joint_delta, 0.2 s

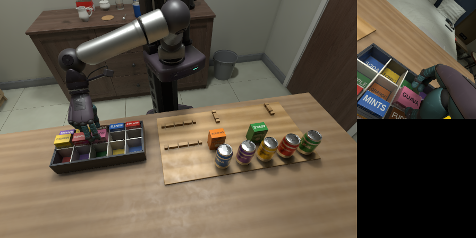R joints 23 54 -71 85 90 74 -88, 390 -473 101, 1 1 -100, 94 -33 1, 39, tips 15 19 124, 24 73 126, 6 73 125, -10 43 55, -22 42 51. Torso joints 560. Base. Camera 905 -419 623, -59 31 -74, 49 87 -3

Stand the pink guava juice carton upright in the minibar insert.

R434468462523474500538513t500494500i500507500m500507500r500498505l501497504 B500500500
